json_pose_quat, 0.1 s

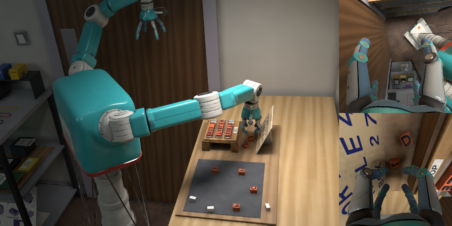R 632 -220 65, 7 14 -99, -13 98 13, 45, tips 0 -29 123, 29 0 123, 0 29 123, -29 0 123. L 420 301 419, 0 0 -100, 0 -100 0, 126, tips 0 73 123, 73 0 123, 0 -73 123, -73 0 123. Base. Camera -295 -1533 1092, 33 80 -50, 89 -44 -11
{"right": {"position": [0.632, -0.220, 0.065], "rotation": [0.040, -0.064, 0.995, 0.066], "gripper": 0.045, "thumb": [0.000, -0.029, 0.123], "index": [0.029, 0.000, 0.123], "middle": [0.000, 0.029, 0.123], "ring": [-0.029, 0.000, 0.123]}, "left": {"position": [0.420, 0.301, 0.419], "rotation": [0.000, 1.000, 0.000, -0.001], "gripper": 0.126, "thumb": [0.000, 0.073, 0.123], "index": [0.073, 0.000, 0.123], "middle": [0.000, -0.073, 0.123], "ring": [-0.073, 0.000, 0.123]}, "base": [0.000, 0.000, 0.000]}

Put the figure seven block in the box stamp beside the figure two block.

{"right": {"position": [0.631, -0.220, 0.057], "rotation": [0.043, -0.063, 0.995, 0.069], "index": [0.030, 0.000, 0.123], "middle": [0.000, 0.030, 0.123]}}
